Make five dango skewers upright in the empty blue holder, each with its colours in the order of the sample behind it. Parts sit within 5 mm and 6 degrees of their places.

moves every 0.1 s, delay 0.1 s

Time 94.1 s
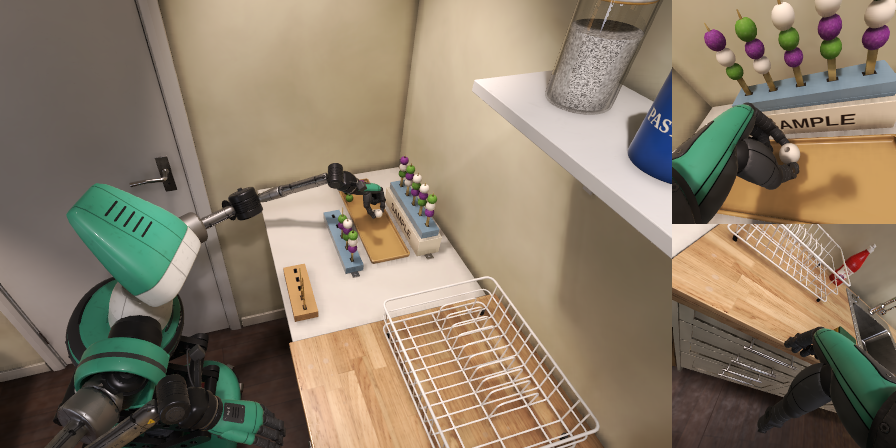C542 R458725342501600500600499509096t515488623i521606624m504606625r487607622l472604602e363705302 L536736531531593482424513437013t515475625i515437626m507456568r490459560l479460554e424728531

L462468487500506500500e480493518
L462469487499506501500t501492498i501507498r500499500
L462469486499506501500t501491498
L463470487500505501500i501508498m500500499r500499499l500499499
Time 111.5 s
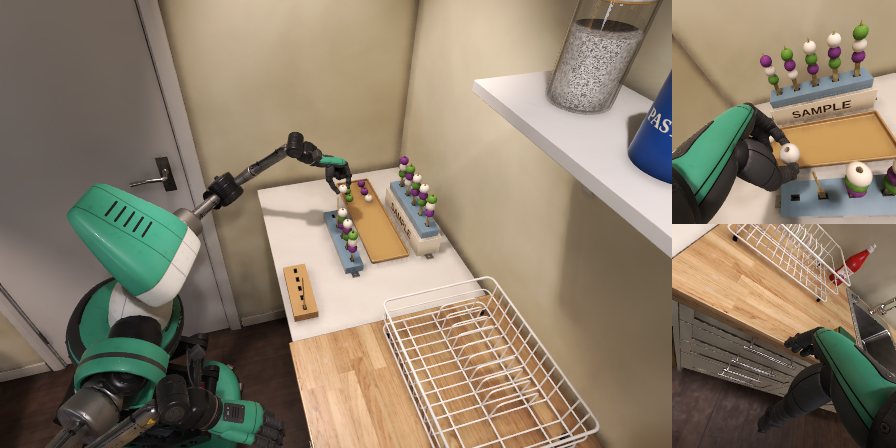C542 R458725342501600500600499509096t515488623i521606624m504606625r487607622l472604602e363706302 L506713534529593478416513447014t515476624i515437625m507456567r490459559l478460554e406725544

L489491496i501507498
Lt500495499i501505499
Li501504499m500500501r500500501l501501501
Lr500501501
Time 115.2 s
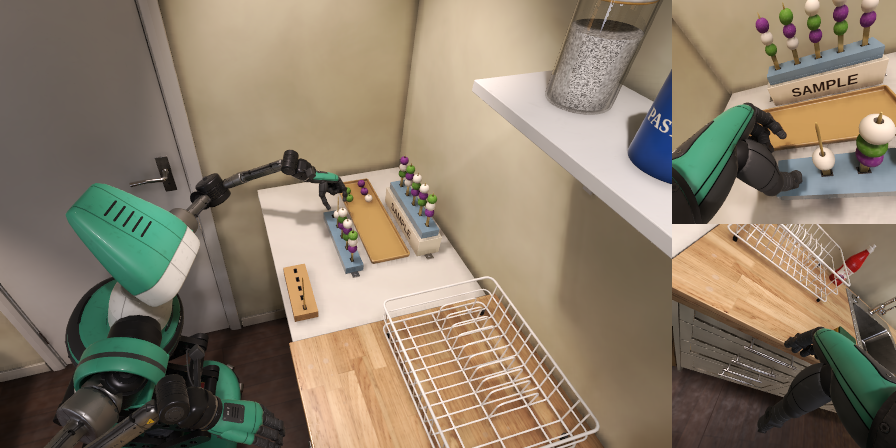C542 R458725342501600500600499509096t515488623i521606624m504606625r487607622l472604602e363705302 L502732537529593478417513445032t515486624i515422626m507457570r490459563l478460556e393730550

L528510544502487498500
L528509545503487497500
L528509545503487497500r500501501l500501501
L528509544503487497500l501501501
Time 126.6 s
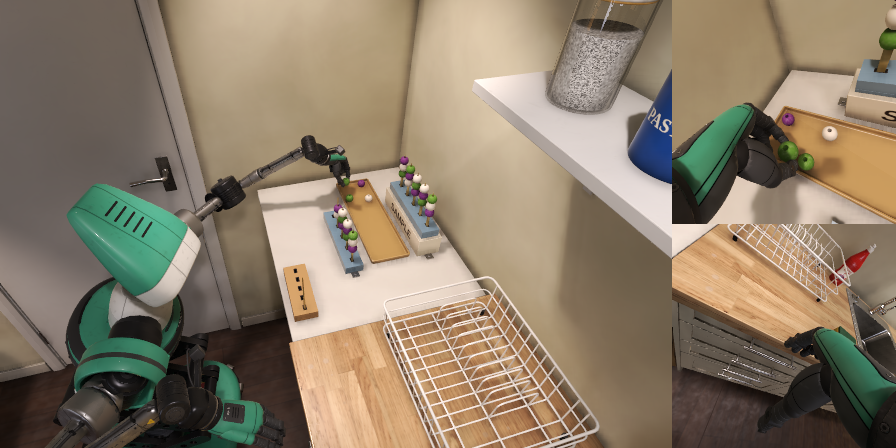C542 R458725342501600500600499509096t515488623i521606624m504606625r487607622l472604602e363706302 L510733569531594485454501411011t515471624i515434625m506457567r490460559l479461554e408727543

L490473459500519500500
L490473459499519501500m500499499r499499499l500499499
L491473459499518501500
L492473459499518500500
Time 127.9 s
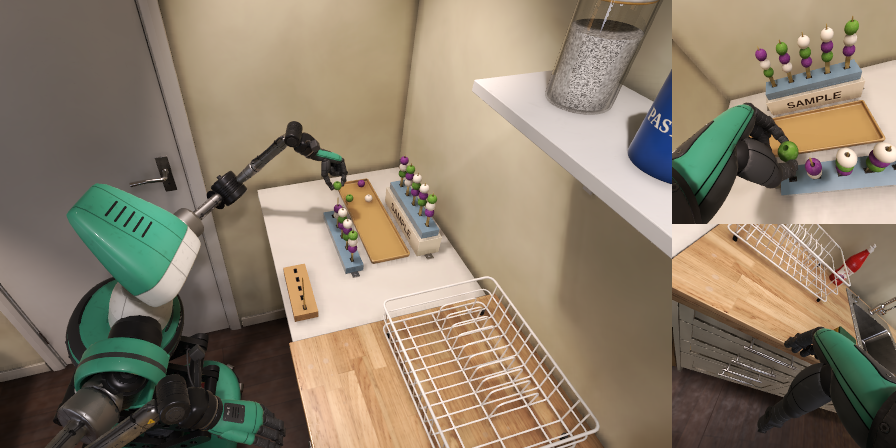C542 R458725342501600500600499509096t515488623i521606624m504606625r487607622l472604602e363706302 L502709532518594471414501449012t515471624i515434625m506456565r490458558l478459552e410722542

L501501484
L502502482e501499499
L501502486
L500502493
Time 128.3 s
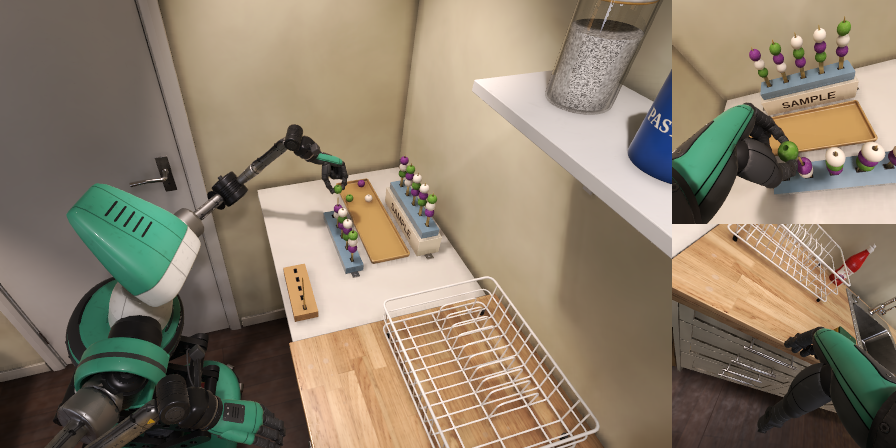C542 R458725342501600500600499509096t515488623i521606624m504606625r487607622l472604602e363705302 L502710528518594471414501448012t515471624i515434625m506456565r490458558l478459552e411722541

L500504498
L500505500
L500507500
L499511500
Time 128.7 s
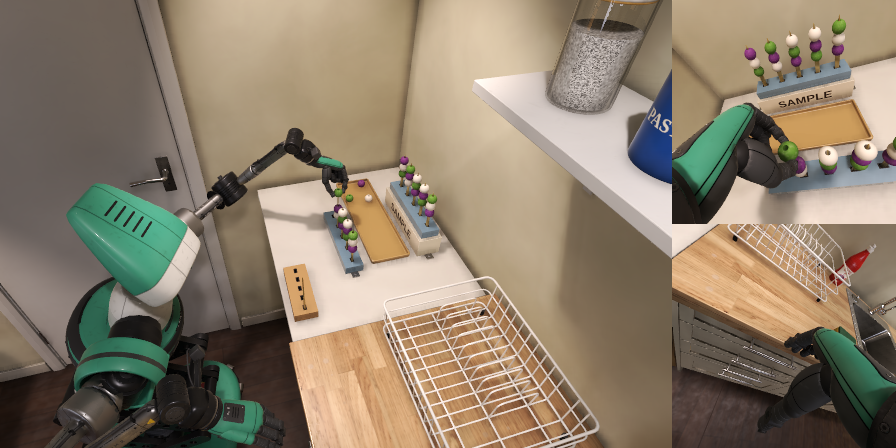C542 R458725342501600500600499509096t515488623i521606624m504606625r487607622l472604602e363705302 L503712525518594471414501448012t515471624i515434625m506456565r490458558l478459552e410722542

L499516500
L500518500
L500517501
L500510500
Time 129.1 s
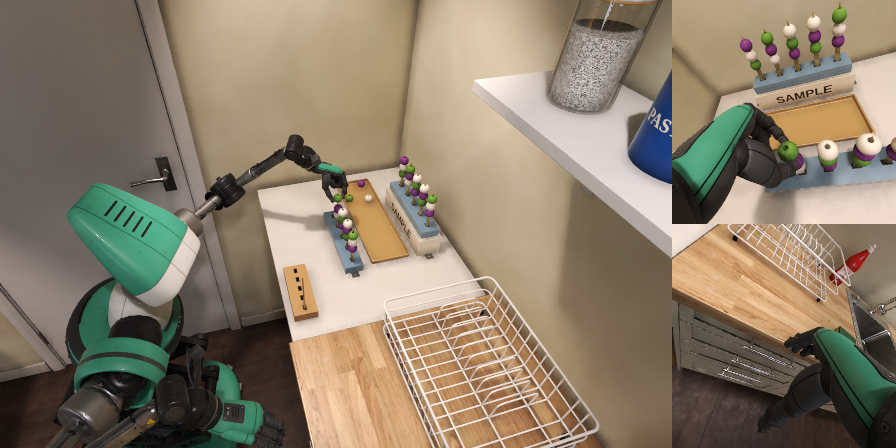C542 R458725342501600500600499509096t515488623i521606624m504606625r487607622l472604602e363705302 L503718526518594471414501448012t515471624i515434625m506456565r490458558l478459552e408725543

hold
hold
hold
L500501500t500495499i500505499
L500502500t500498500i500502500
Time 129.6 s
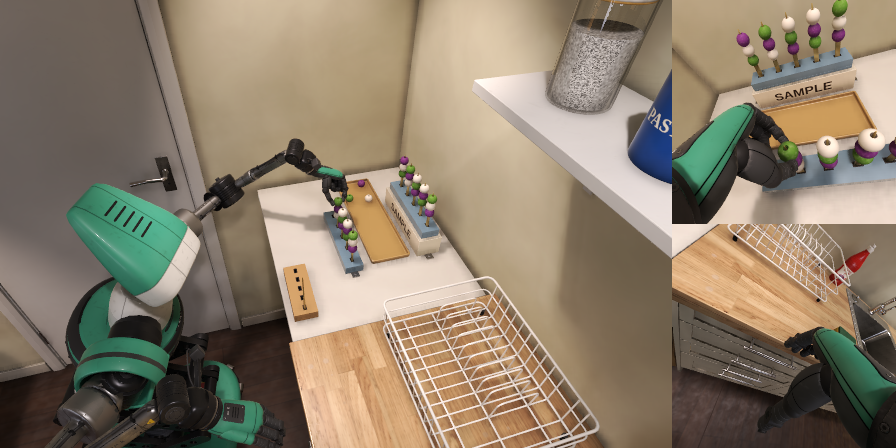C542 R458725342501600500600499509096t515488623i521606624m504606625r487607622l472604602e363705302 L503720525518594471414501448012t515471624i515434625m506456565r490458558l478459552e407727544

Lt500501500i500499500
Lt500501500
L499498500t500502500i500498500
L498496502t500502500i500498500
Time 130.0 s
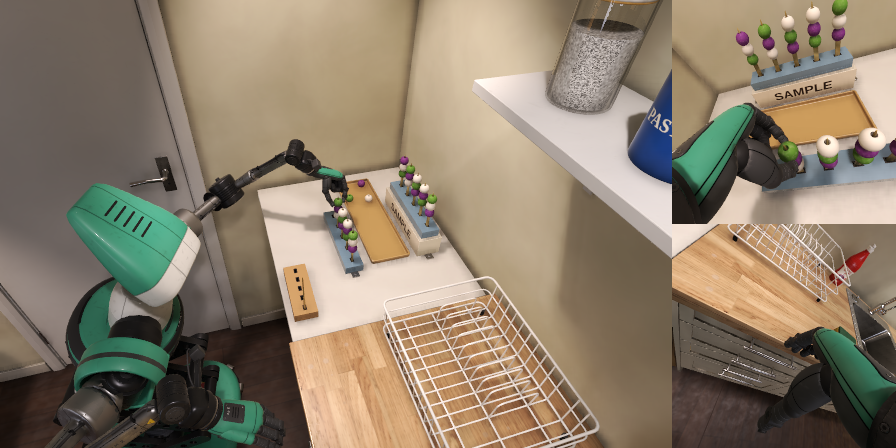C542 R458725342501600500600499509096t515488623i521606624m504606625r487607622l472604602e363705302 L503721525518594471414501448014t515473625i515432625m506456565r490458558l478459552e406727544

L494494509t500504500i500496500
L490492514t500504500i500498500m500500502r500500502l500500501
L483489508500501500500m500501505r500500503l500501504
L478486496500502500500t500502500m500500506r500500504l500501503
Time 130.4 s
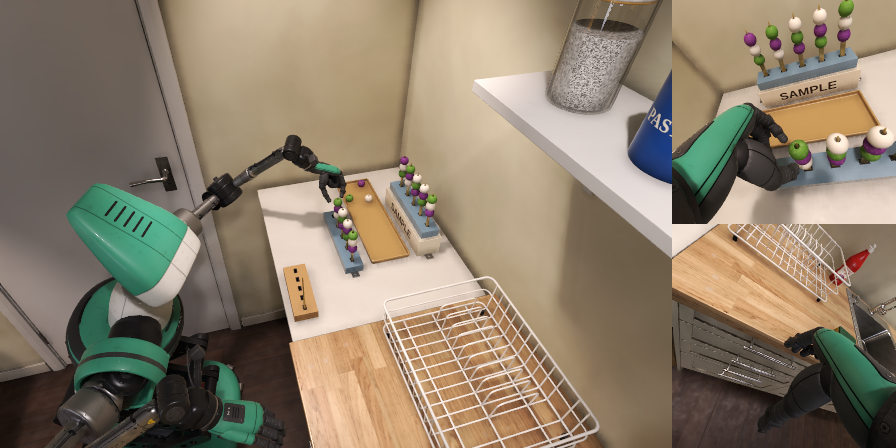C542 R458725342501600500600499509096t515488623i521606624m504606625r487607622l472604602e363705302 L500718529518594471414501448019t515477625i515429625m506456566r490459559l478459553e405726545

L475484477500503500500m500500506r500500504l501503503
L475485461500504500500i500499500m500500502l501501503
L477491451500505500500m500500502r500500502l501501503e502497499
L480497447499506500500m500500502r500500502e504497498
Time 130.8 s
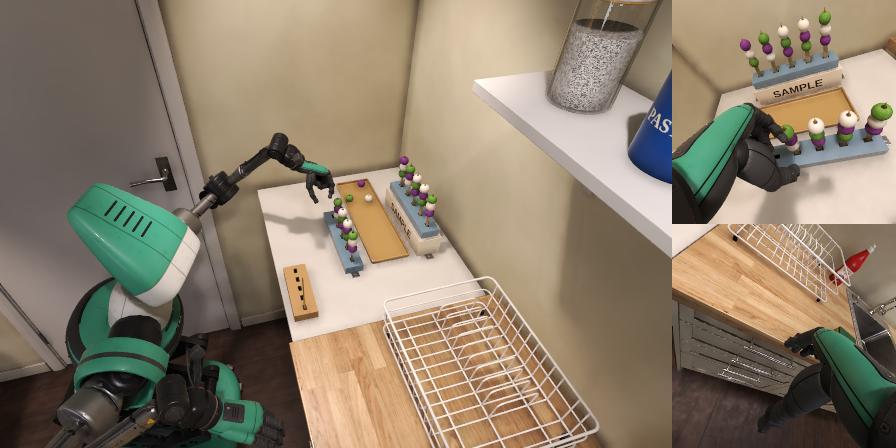C542 R458725342501600500600499509096t515488623i521606624m504606625r487607622l472604602e363705302 L490713518518594471412502452021t515478625i515428625m506456571r490459563l479461557e402725546

L484504446499506501500l500500502e508499496
L487509445500506501500m500500502
L490514445500505501500r500501501
L492517446499505501500
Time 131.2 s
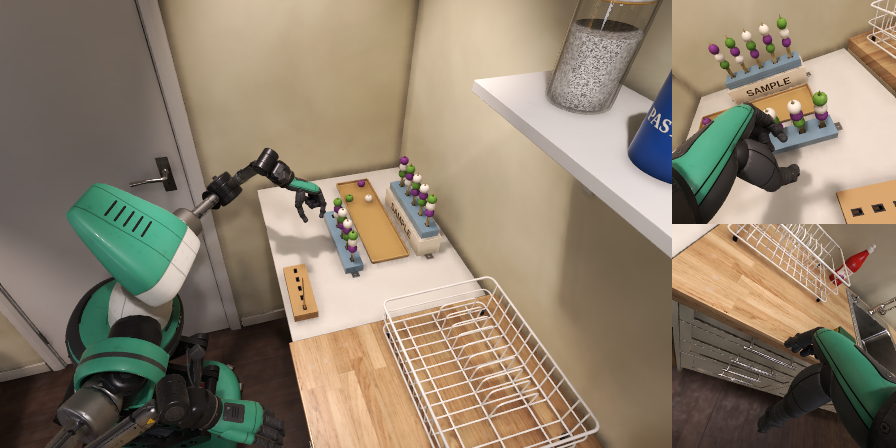C542 R458725342501600500600499509096t515488623i521606624m504606625r487607622l472604602e363705302 L484715495515594469408501460021t515478625i515428625m506457574r490459565l478461559e405725545

L493518447499505500500r500501501
L493518447500505500500
L492518446500505500500e523502483
L493517446499505500500e523502482
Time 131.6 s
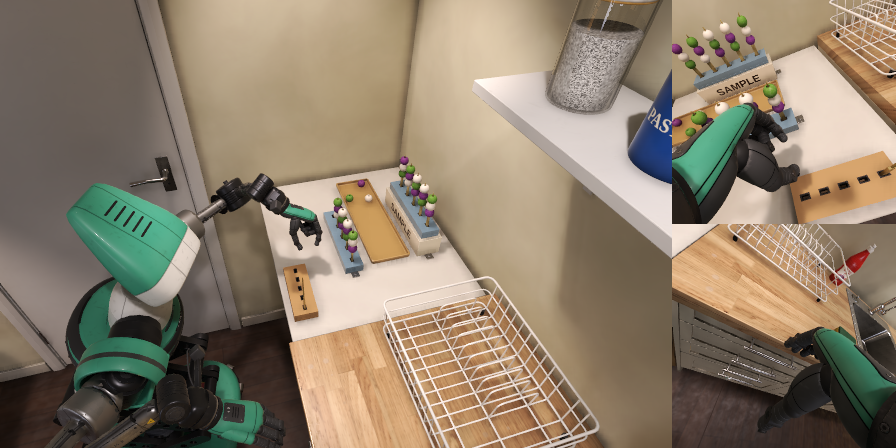C542 R458725342501600499600499509096t515488623i521606624m504606625r487607622l472604602e363705302 L481723472512594468406501466021t515478625i515428625m506457574r490460566l478461559e414727540

L493517448499505500500e524502479
L493516452500505500500e523503478
L495512463500504500500e518502481
L496508475
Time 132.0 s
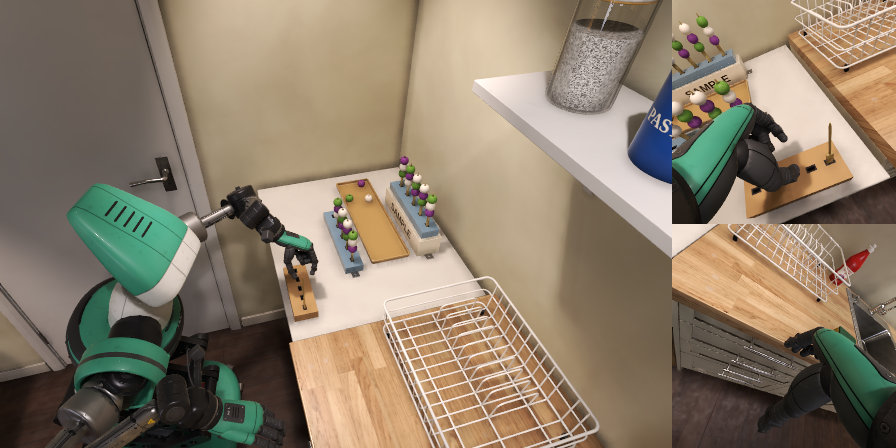C542 R458725342501600500600499509096t515488623i521606624m504606625r487607622l472604602e363705302 L478730451510594467404501473021t515478625i515428625m506457574r490460566l478461559e424728531

L498505488
L499501496500501500500
hold
hold
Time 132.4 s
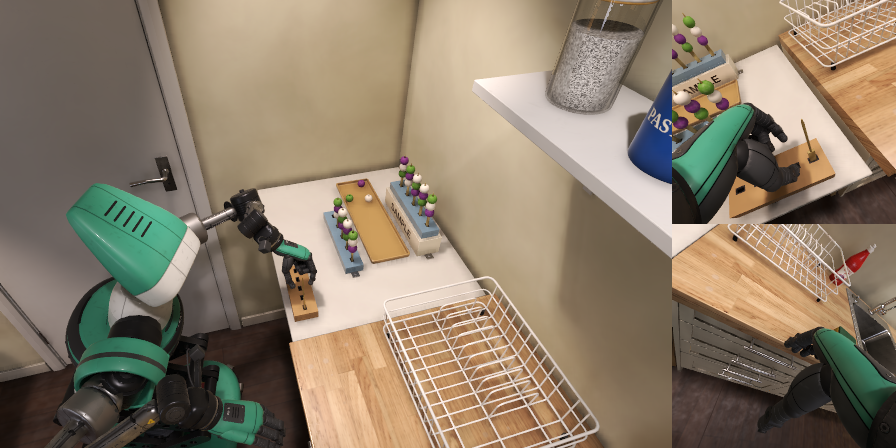C542 R458725342501600500600499509096t515488623i521606624m504606625r487607622l472604602e363705302 L478731446509594467403501474021t515478625i515428625m506457574r490460566l478461559e427728527

L501505495t500497500i500503500
L503510490t500495500i500505500
L504514485t500495500i500505500
L504515484t500495500i500505500
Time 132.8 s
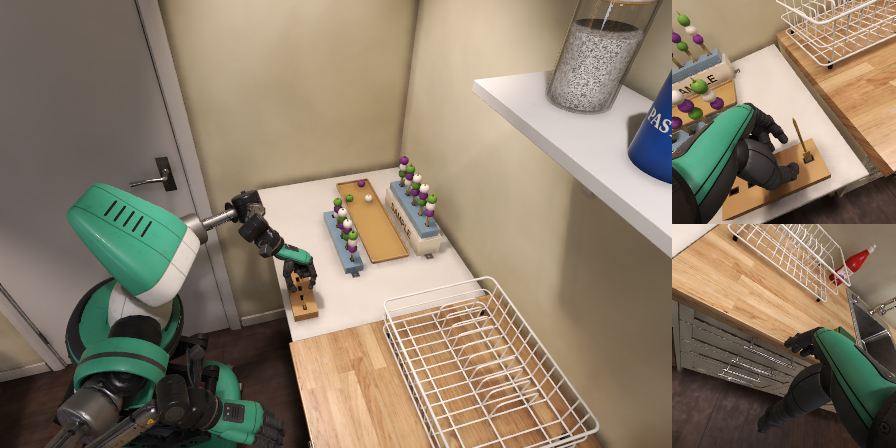C542 R458725342501600500600499509096t515488623i521606624m504606625r487607622l472604602e363705302 L478733444509594467403501474018t515476625i515430626m506457574r490460566l478461559e428729526

L503515488t500495500i500505500
L502512492t500495500i500505500
L500507496t500496500i500506500
Lt500495500i500506500
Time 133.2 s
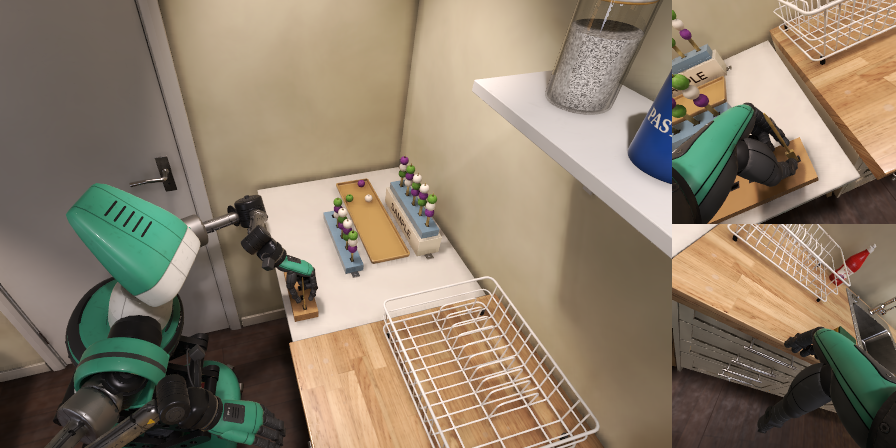C542 R458725342501600500600499509096t515488623i521606624m504606625r487607622l472604602e363705302 L480740439509594467403501474007t515469625i515437626m506457574r490460566l478461559e430731523

Lt500495500i501506500
Lt500495500i501506500
Lt500495500i501506500
Lt500495500i501506500
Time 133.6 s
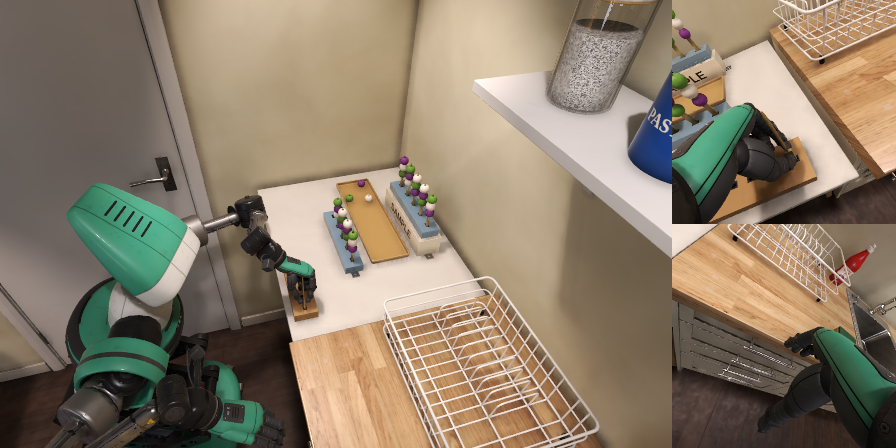C542 R458725342501600500600499509096t515488623i521606624m504606625r487607622l472604602e363705302 L480740439509594467403501474000t515464625i516443626m506456574r490460566l478461559e430732523

Lt500495500
Lt500497498i500504498
Lt501493497i501508497m500500498r500500498l501499498
Lt501492496i501509496m500500497r500500497
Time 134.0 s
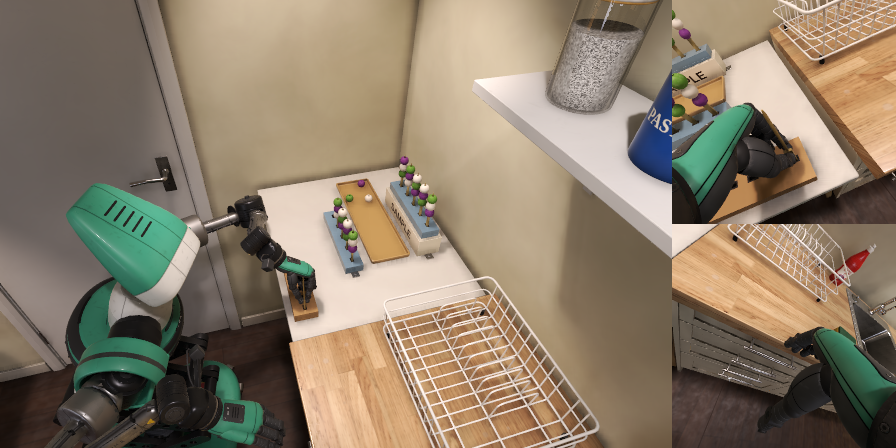C542 R458725342501600500600499509096t515488623i521606624m504606625r487607622l472604602e363705302 L480740439509594467403501474000t515462625i516446626m506456574r490460566l478461559e430732523

Lt501491497m500500497l501499497
L500498500m500500497r500500497
L500490500t501492498m500500497r500500497l500500498
L500481501m500500497l500500498
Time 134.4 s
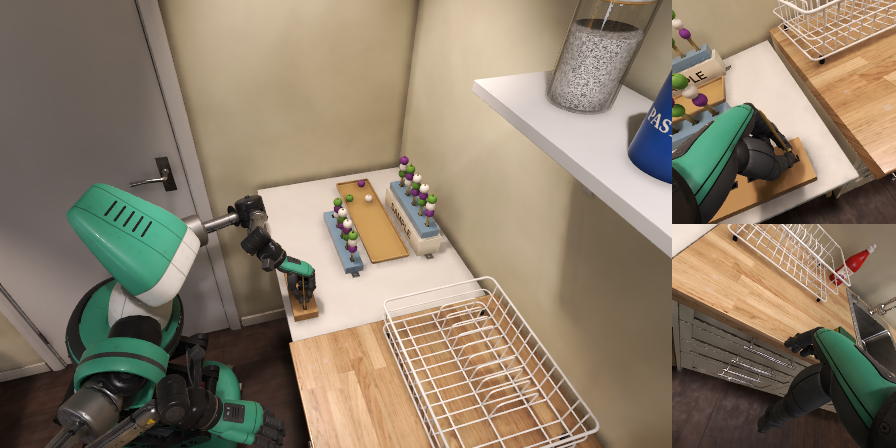C542 R458725342501600500600499509096t515488623i521606624m504606625r487607622l472604602e363705302 L480739439509594467403501474000t515461624i516447625m506456570r490460562l479460556e430732523

L500475505m500500497r500500497l500500498
L501475511
L503481526500499500500m500500497r500499497l500499498e489492515
L504490541500498500500e479498527
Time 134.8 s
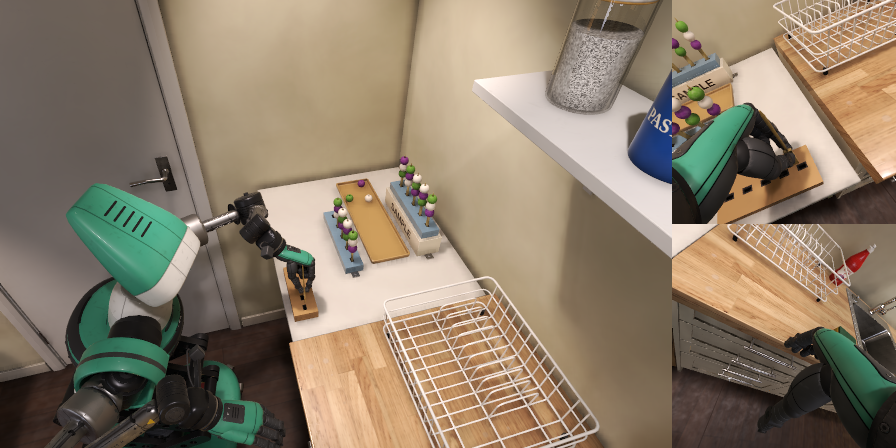C542 R458725342501600500600499509096t515488623i521606624m504606625r487607622l472604602e363705302 L480730442509594467403501474000t515461624i516447625m507456567r490460559l479460554e431728522

L504494551500498500500e472503532
L504496554500498500500i501508498m500499498r500499499l500499499e470505531
L505496554500498500500e468503529
L505497553500497500500
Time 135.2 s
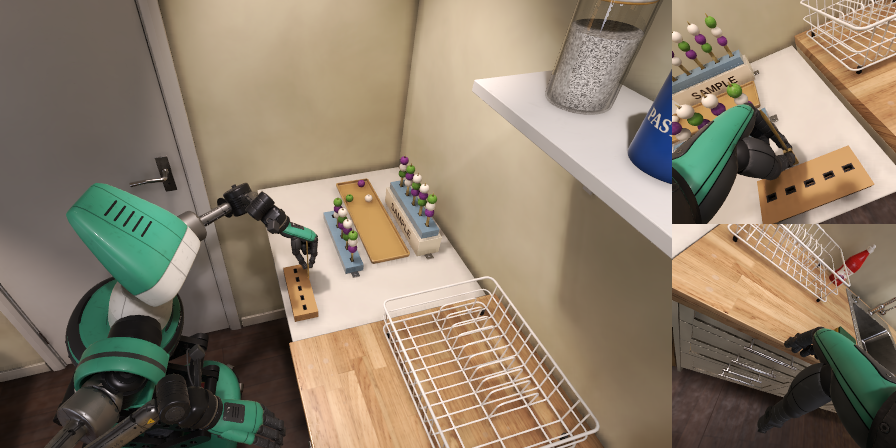C542 R458725342501600500600499509096t515488623i521606624m504606625r487607622l472604602e363705302 L482727463511594467404501471000t515461624i516446626m507456564r490459557l478459552e420728534

L505495554
L505496554500498500500
L505496554500498500500
L505496554501497500500
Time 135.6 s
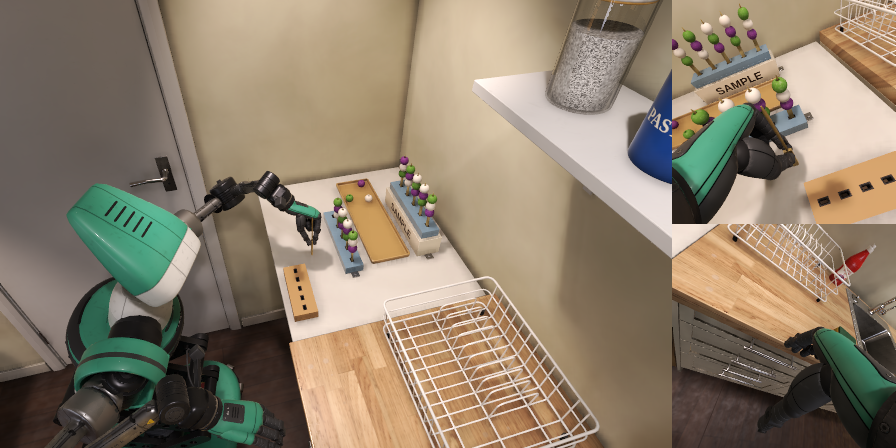C542 R458725342501600500600499509096t515488623i521606624m504606625r487607622l472604602e363706302 L484726486512594467405501468000t515461624i516447626m507455564r490458557l478458552e407729544

L505496554501497500500
L505496553
L505496553500498500500e478495508
L506498553500497500500
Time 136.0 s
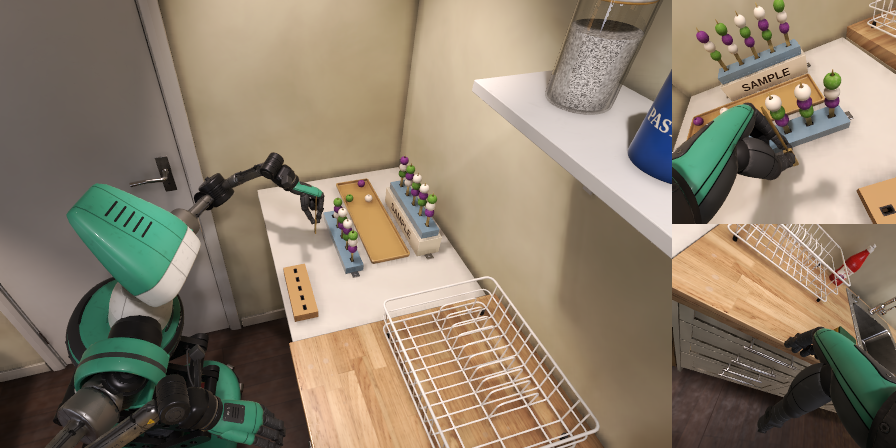C542 R458725342501600500600499509096t515488623i521606624m504606625r487607622l472604602e363706302 L486724509512594468406501466000t515461624i516447626m507455564r490458557l478458552e396729549

L512501551
L520507548
L528513542501499500500
L530517534
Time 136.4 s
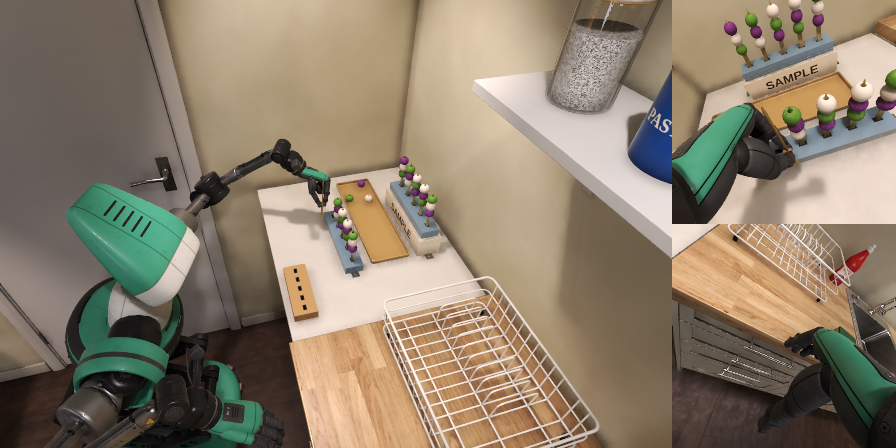C542 R458725342501600500600499509096t515488623i521606624m504606625r487607622l472604602e363705302 L491726530513594468407500463000t515461624i516447626m507455564r490458557l478458552e392728550

L525515523
L518510515
L509504507
hold
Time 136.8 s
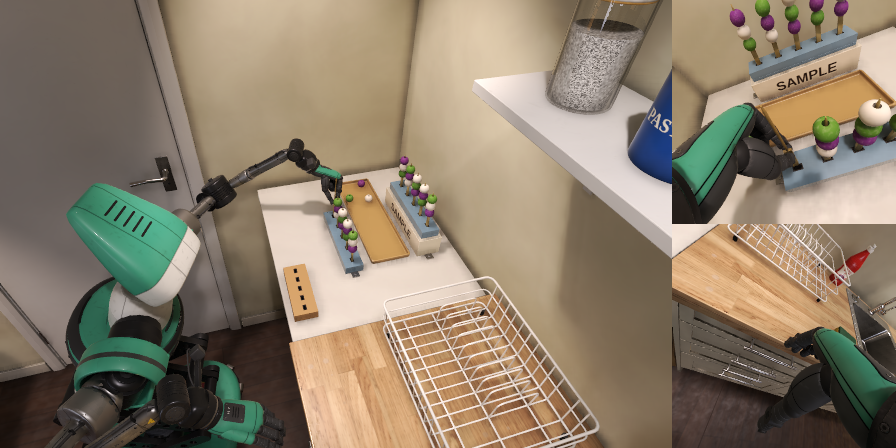C542 R458725342501600500600499509096t515488623i521606624m504606625r487607622l472604602e363705302 L500731539513594469407500463000t515461624i516447626m507455564r490458557l478458552e399730548

hold
hold
L500500499
L499502499500501499500
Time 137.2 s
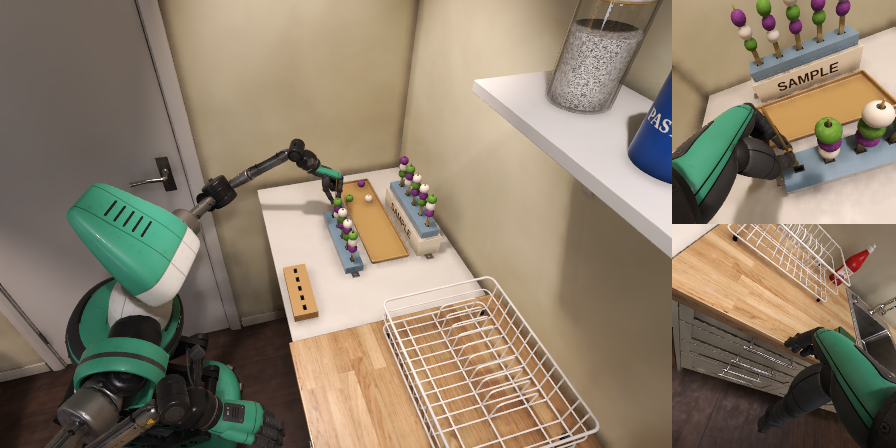C542 R458725342501600500600499509096t515488623i521606624m504606625r487607622l472604602e363705302 L501732540513594469407501463000t515461624i516447626m507455564r490458557l478458552e399730548

L497503499500501498500
L496503499500501497500
L496503499499501497500
L497503499499501498500
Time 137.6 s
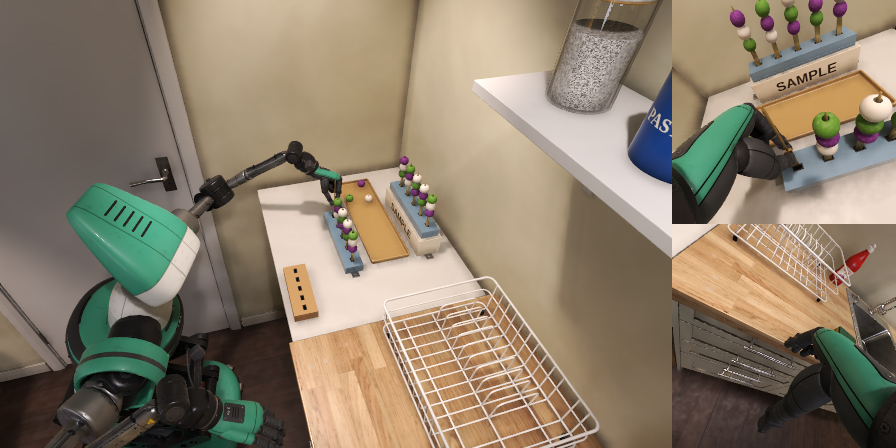C542 R458725342501600500600499509096t515488623i521606624m504606625r487607622l472604602e363705302 L500733539516594469407504464000t515461624i516447626m507455564r490458557l478458552e396731549

L498503500500501499500
L499503500500501499500
L499503500
L500503500
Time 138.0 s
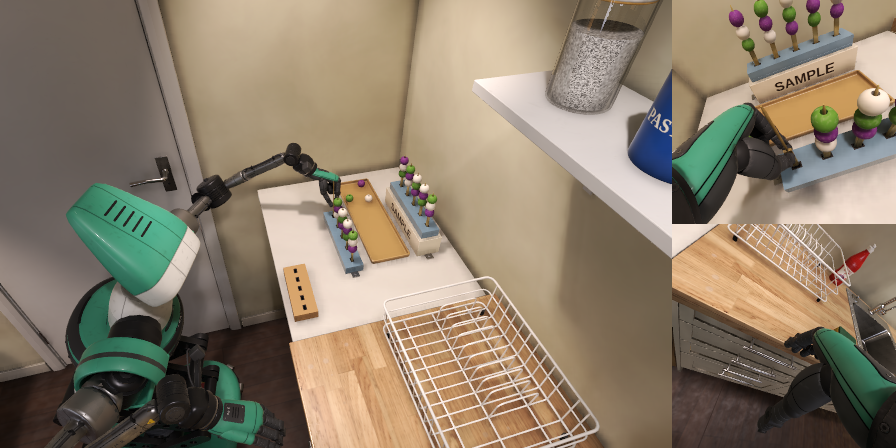C542 R458725342501600500600499509096t515488623i521606624m504606625r487607622l472604602e363705302 L499734539517593469406505465000t515461624i516447626m507455564r490458557l478458552e394731549

L500503500
L500504500
L500505500
L500505500
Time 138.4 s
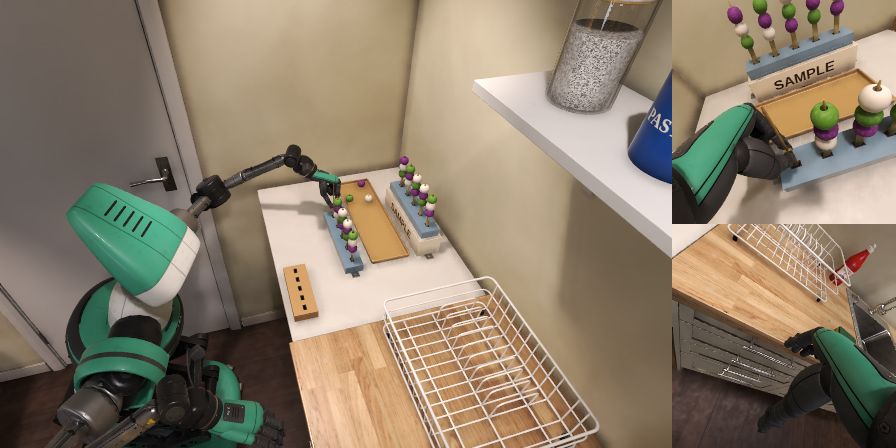C542 R458725342501600500600499509096t515488623i521606624m504606625r487607622l472604602e363705302 L499736539517593468406505465000t515461624i516447626m507455564r490458557l478458552e393731550

L500505500
L499505500
L499506500
L500506500
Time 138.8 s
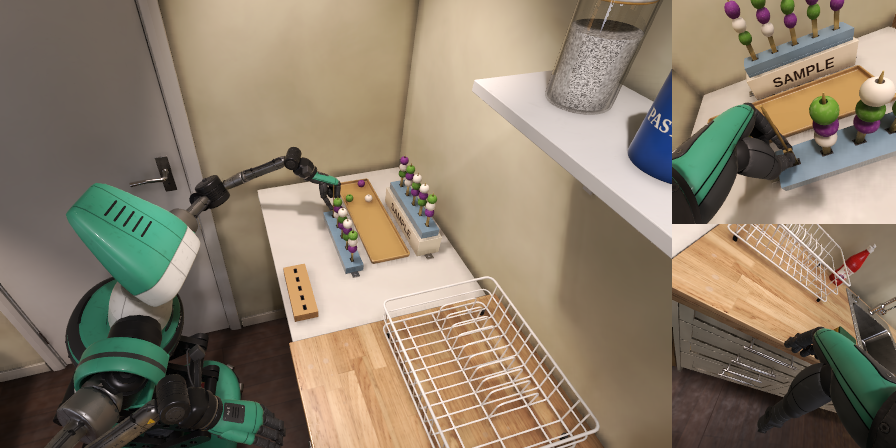C542 R458725342501600500600499509096t515488623i521606624m504606625r487607622l472604602e363705302 L499738539517593468406505465000t515461624i516447626m507455564r490458557l478458552e392732550

L500504500
hold
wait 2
L500501500t501496499i501504499
Lt500499500i500501500
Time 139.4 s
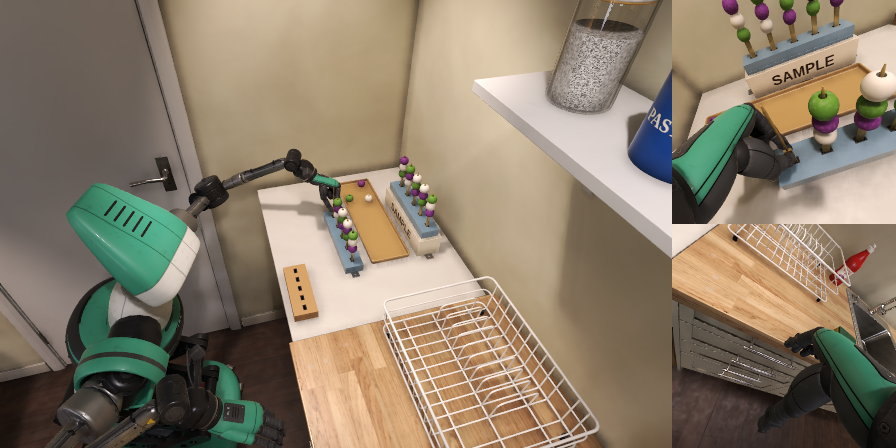C542 R458725342501600500600499509096t515488623i521606624m504606625r487607622l472604602e363705302 L499740539517593468406505465000t515461624i516447626m507455564r490458557l478458552e391732550

L500501500t500501500i500499500
Lt500502500i500499500
L499499500t500502500i500498500
L499497502t500502500i499495500
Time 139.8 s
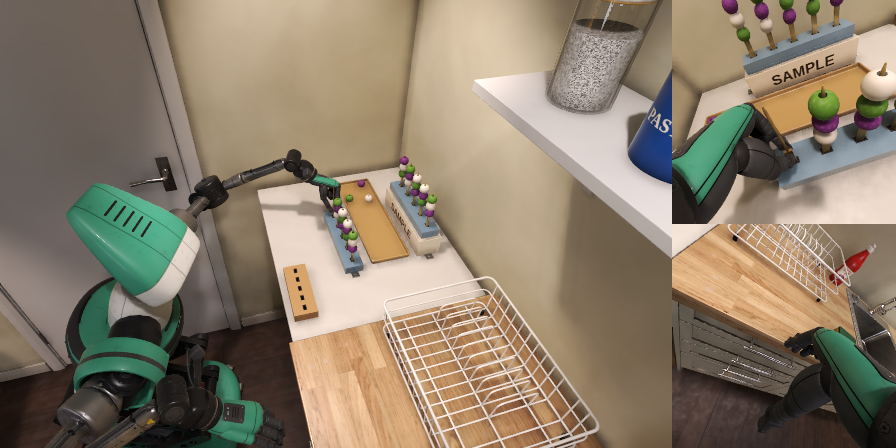C542 R458725342501600500600499509096t515488623i521606624m504606625r487607622l472604602e363705302 L499740539517593468406505465000t515464625i516447626m507455564r490458557l478458552e391732550

L497494509t500508499i498486499m500501504r500500502l500500501
L496492516500498500500t500515499i497475498m500500506l501503503
L498494520499493501500t500517500i499479498m500500506r500501506l501503504
L502497519499488502500t500516500i500484499m500499504r500501504l500501502
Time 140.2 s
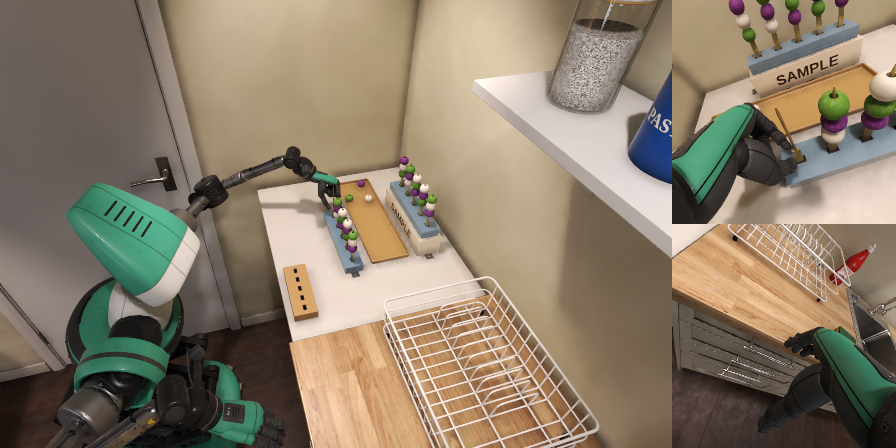C542 R458725342501600500600499509096t515488623i521606624m504606625r487607622l472604602e363705302 L499739542517593469407505465005t515468624i516441626m507456566r490458558l478459552e391732550

L506500517498484502500t500508500m500501505l500500502
L509501516498482502500i500498501r500500502l500500502
L509502516498482503500r500500502l501501503
L509502515498482503500r500500502l501500502e512497496
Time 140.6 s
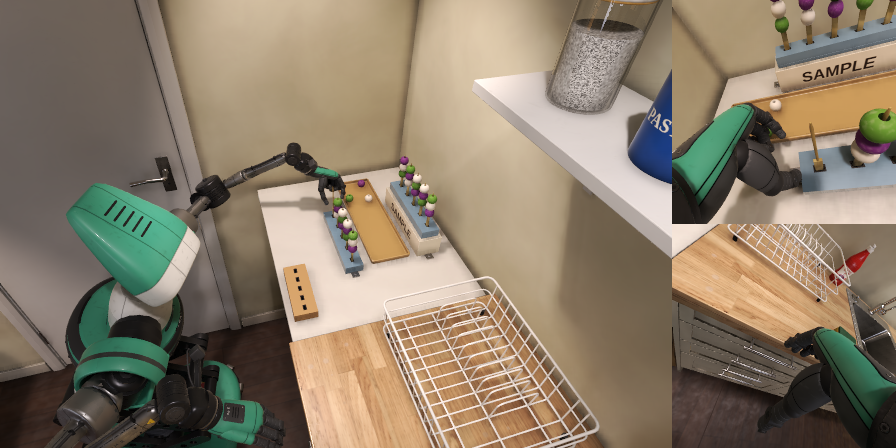C542 R458725342501600500600499509096t515488623i521606624m504606625r487607622l472604602e363705302 L500738549521593470414502448031t515485624i515421625m507456573r490459562l478461556e393732550

L509502515498481502500r500500502l501500502
L509502515499481502500
L509502514499482502500l500500501
L509502515498482503500
